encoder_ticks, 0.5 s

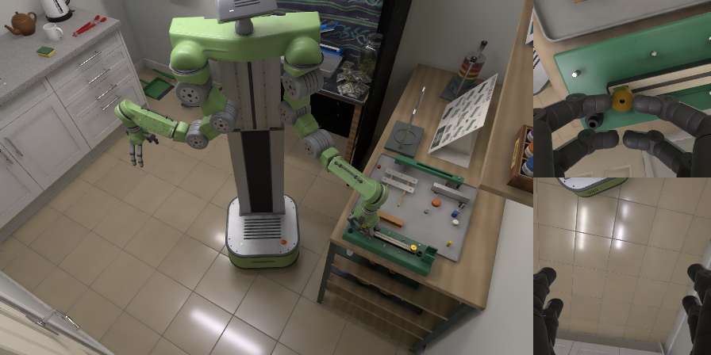R joints 101 -34 69 80 114 155 32, 22 -515 143, 0 0 -100, 95 -31 0, 126, tips 18 -74 147, 18 74 147, -18 74 147, -18 -74 147. L joints 34 -15 68 46 43 -123 -127, 431 428 79, 0 0 -100, 72 69 0, 16, tips 19 16 130, 18 -16 131, -18 -10 128, -18 9 128. Torso joints 787. Base. Camera 1136 77 1341, -62 -2 -79, 2 100 -4
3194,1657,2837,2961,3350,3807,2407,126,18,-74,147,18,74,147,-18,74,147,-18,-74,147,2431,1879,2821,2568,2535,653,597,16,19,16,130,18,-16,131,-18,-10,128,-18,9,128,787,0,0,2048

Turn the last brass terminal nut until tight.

3194,1657,2837,2961,3350,3807,2407,126,18,-74,147,18,74,147,-18,74,147,-18,-74,147,2435,1892,2847,2510,2514,684,882,23,19,19,130,18,-19,130,-18,-15,129,-18,14,128,787,0,0,2048
